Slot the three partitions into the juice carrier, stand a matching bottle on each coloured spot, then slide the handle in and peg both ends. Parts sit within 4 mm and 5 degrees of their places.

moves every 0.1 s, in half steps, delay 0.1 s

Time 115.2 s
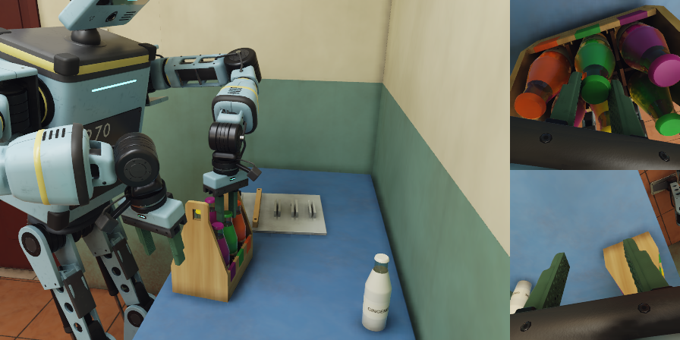C521 R455618436511597522412499548060e372564408 L480636510499600501428500431030e489550579

hold
hold
L500492502
L500476502
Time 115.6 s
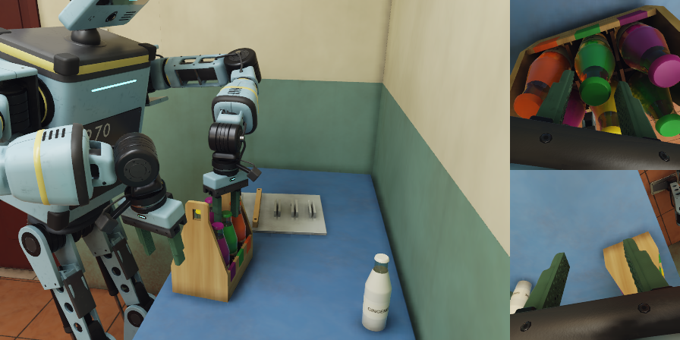C521 R455619436511597522412499548060e372564408 L480636510499600501428500431046e489550579

L507464503
L518460509
L535464531
L558472555e512482561
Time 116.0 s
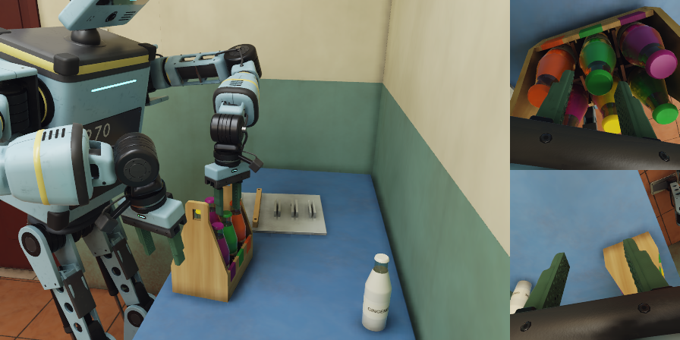C521 R455618436511597522412499548060e372564408 L482630511499600501428500431046e490547582

L569484576e513486577
L568496590500502500500e510494587
L555508598500508500500e508500594
L545518602500518500500
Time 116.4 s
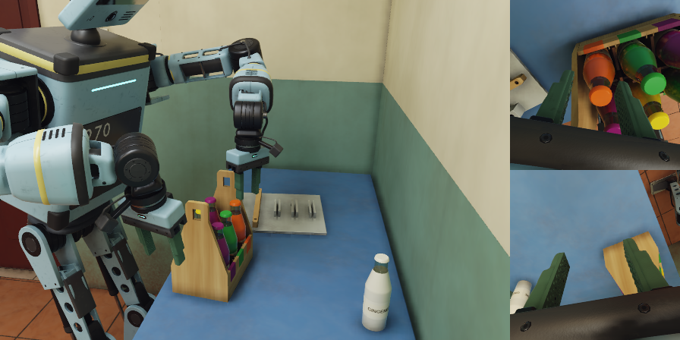C521 R455618436511597522412499548060e372564408 L495626526499600500427500431046e492544598

L536524606502524500500
L528528607502526500500
L522532606500528500500e487512591
L517536605500528500500e482512588
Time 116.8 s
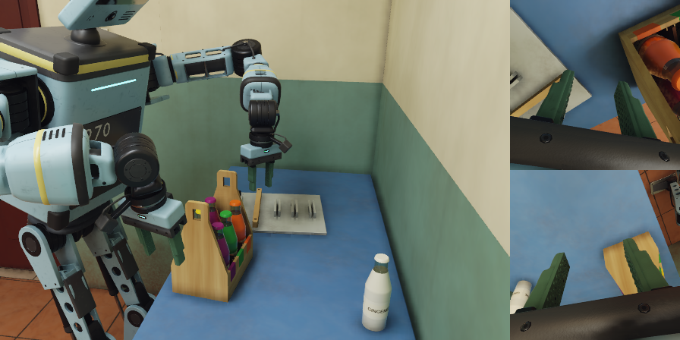C521 R455618436511597522412499548060e372564408 L503631549499600501417500444046e492547619

L511536606500530500500e476516587
L508540606500530500500e470524588
L505540605500530498500e464536589
L502544607502530500500e458540590
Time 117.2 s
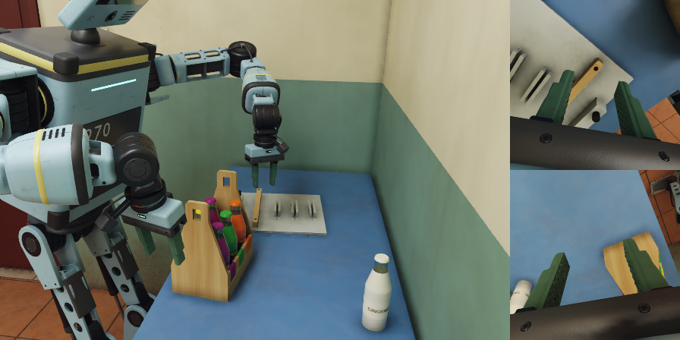C521 R455618436512597522412499548060e372563408 L506639572499600500407499464046e487550639

L499542606502530500500
L499540604500530498500e446532578
L497542604500530500500
L497544606500528500500
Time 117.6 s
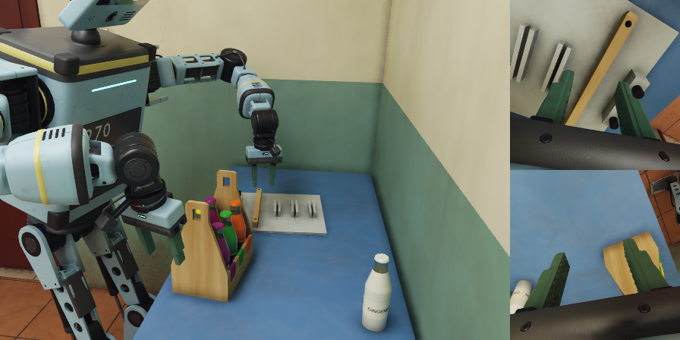C521 R455618436511597522412499548060e372564408 L506648595499600500401499486046e477559657

L495544604500524500500
L495544604500520500500
L495540604500514500500
L495540604
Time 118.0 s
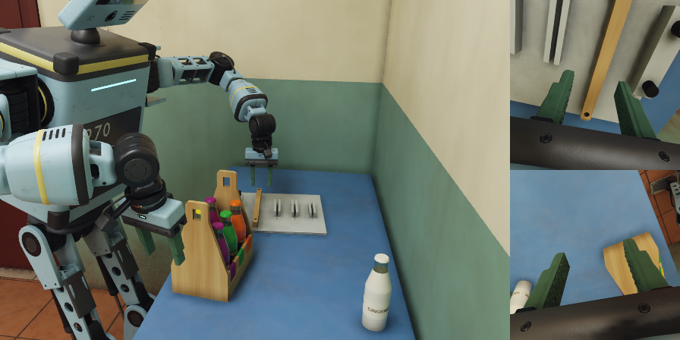C521 R455618436511597522412499548060e372564408 L505658617499600500400499504046e465562670

L496536588
L498526561
L499514533
L502504512
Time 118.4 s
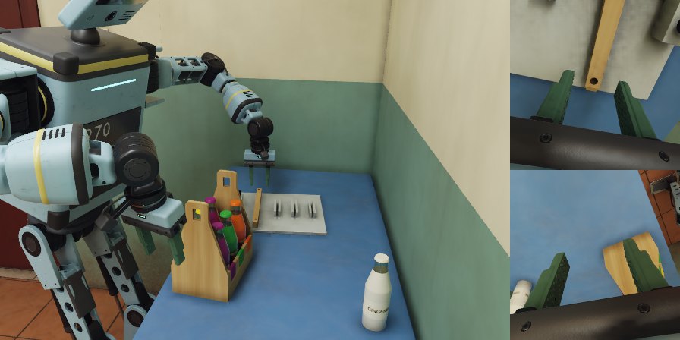C521 R455618436511597522412499548060e372564408 L504665636499600500400499507046e456564676

hold
hold
hold
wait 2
L498500498
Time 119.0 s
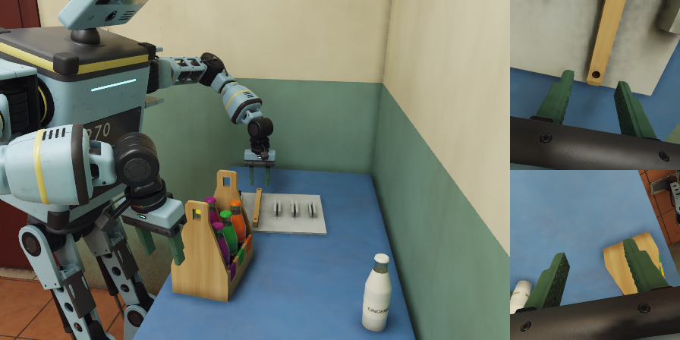C521 R455618436511597522412499548060e372564408 L504666638499600500400499507046e456564676

hold
hold
hold
L500514500
L500526500502500500500
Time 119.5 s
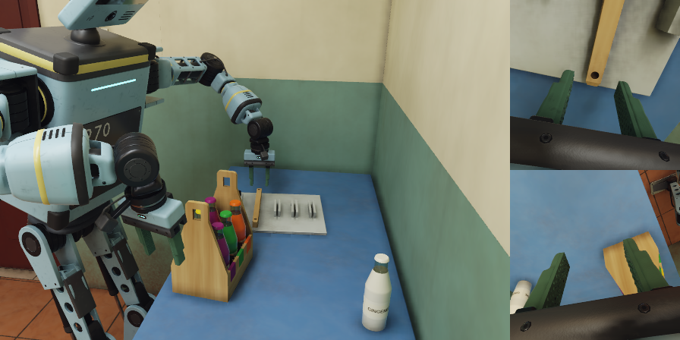C521 R455618436511597522412499548060e372564408 L503666638499600500400499507046e456564676

L500534500
L502536500
L500532500e512514490
L500522502
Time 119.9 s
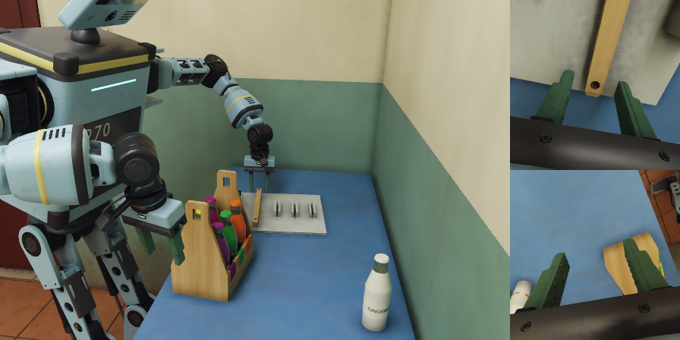C521 R455618436511597522412499548060e372564408 L504672637499600501400499507046e460566673

L500512500
hold
hold
hold
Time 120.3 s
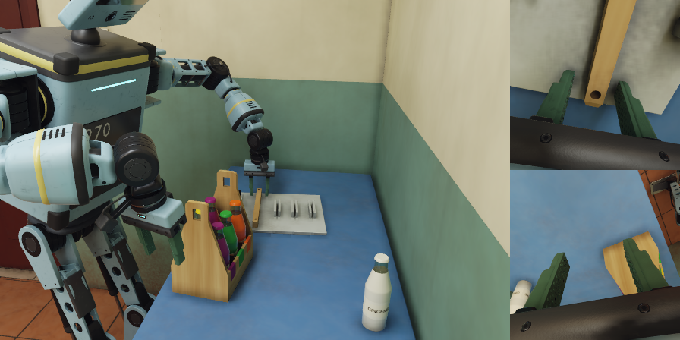C521 R455618436511597522412499548060e372564408 L504676638499600501400499507046e461567672

hold
hold
L500498502
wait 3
L500500500500502500460
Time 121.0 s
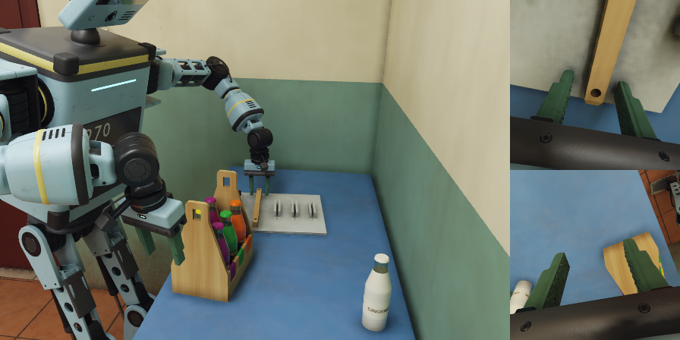C521 R455618436511597522412499548060e372564408 L504675638499600501400499507046e460567673

L500500500500502500460
L500500500500500500463
hold
hold
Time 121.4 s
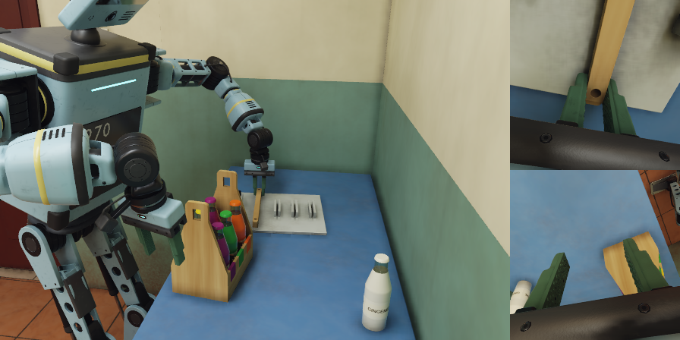C521 R455618436511597522412499548060e372564408 L504675638499600501400499507018e460567673

hold
L500492500
L500476500
L500450490500504498500
L498422474500508500500
L495406460498510500500
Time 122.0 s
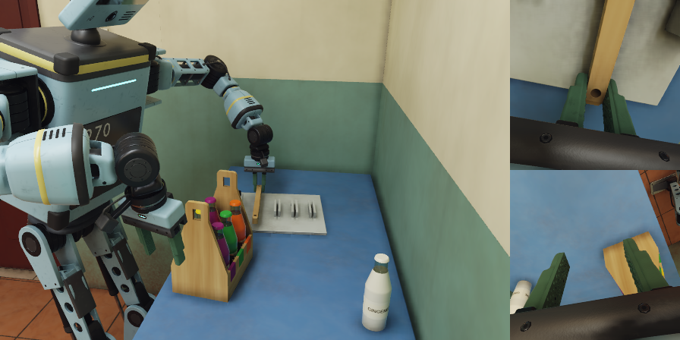C521 R455618436511597522412499548060e372564408 L504670637500600501400500509018e458566675

L496404450498512500500
L495406446500512502500
L495406446500512502500
L493404444500512500500
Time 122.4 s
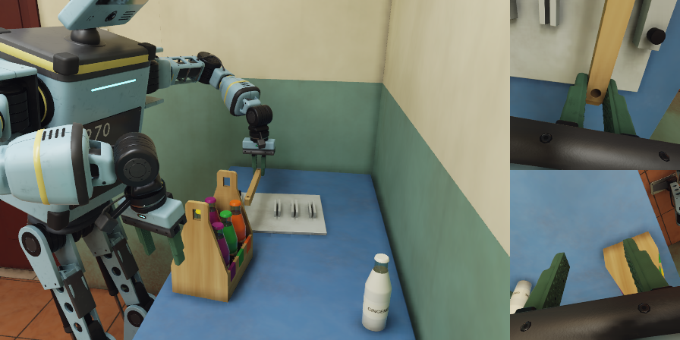C521 R455618436511597522412499548060e372564408 L503649627500600501401499517018e454563677

L490404443498512500500
L488418441498512502500
L488438439500510502500
L487460447
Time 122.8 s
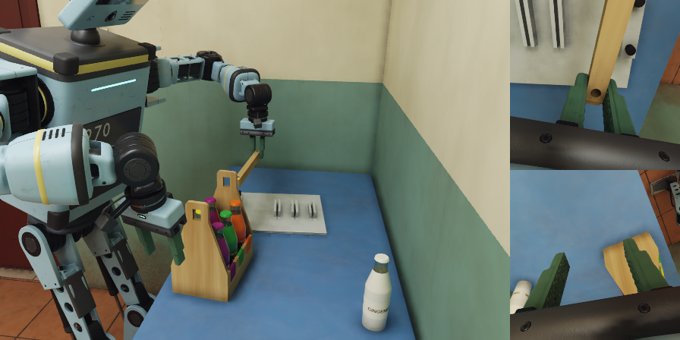C521 R455618436511597522412499548060e372564408 L501629615499600501403499526018e457560676

L490484463
L494496479e513492492
L497500492498500500500e505490495
L500500498e500494500
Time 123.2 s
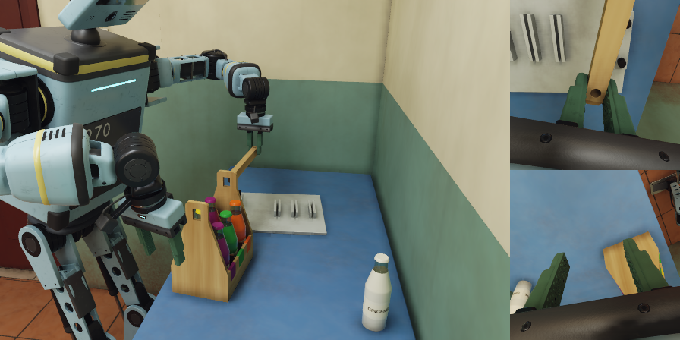C521 R455618436511597522412499548060e372564408 L499624606499600502404499528018e462559672

Le498502500
hold
hold
hold
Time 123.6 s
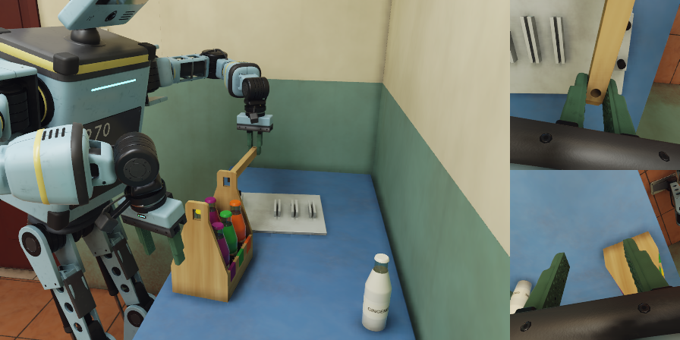C521 R455618436512597522412499548060e372563408 L499624606499600501404499528018e462559672

hold
L499498492
L496496487
L495498485
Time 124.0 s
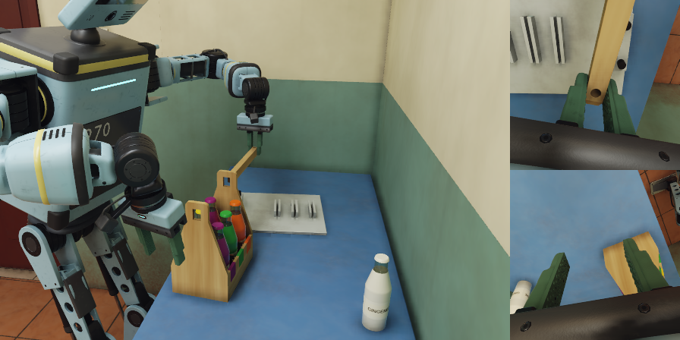C521 R455618436511597522412499548060e372564408 L499624605499600501404499528018e462559672

L496500487
L496500490
hold
hold
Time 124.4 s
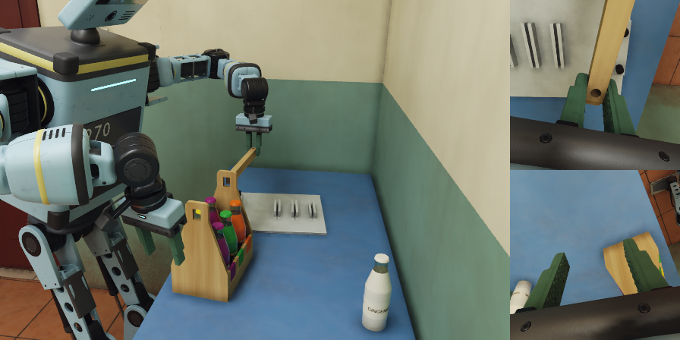C521 R455618436511597522412499548060e372564408 L498624603499600501404499528018e464558670

hold
L497500494
L496498488
L495498485
L495500485
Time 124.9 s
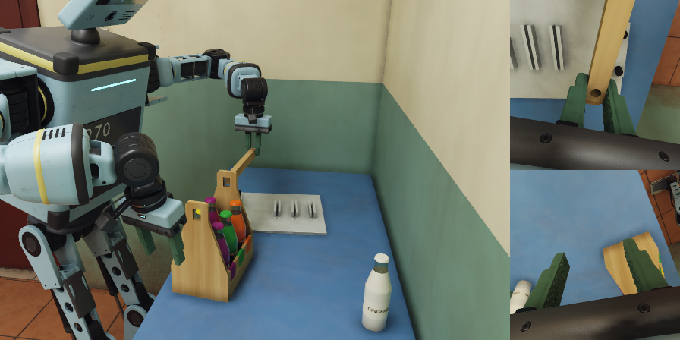C521 R455618436511597522412499548060e372564408 L497624601499600501404499528018e464558670

L496500490
hold
hold
L494500477
